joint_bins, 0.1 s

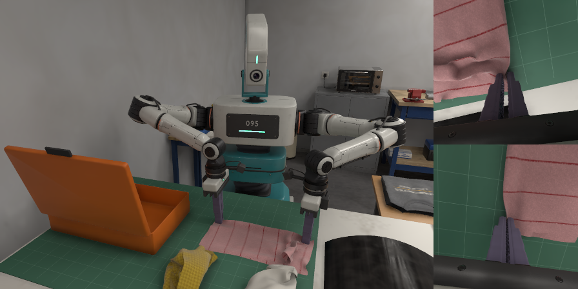R joints 112 28 -115 111 -76 67 -5, 402 -84 14, 1 5 -100, 99 -15 0, 2. L joints 102 46 -105 102 -81 80 -49, 459 204 14, -1 -5 -100, -97 25 0, 8. Torso joints 404. Base. Camera 1317 96 629, -92 -19 -34, -19 98 -1

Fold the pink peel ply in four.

128 128 128 128 128 128 128 11 128 127 128 127 128 128 128 14 128 128 128 128
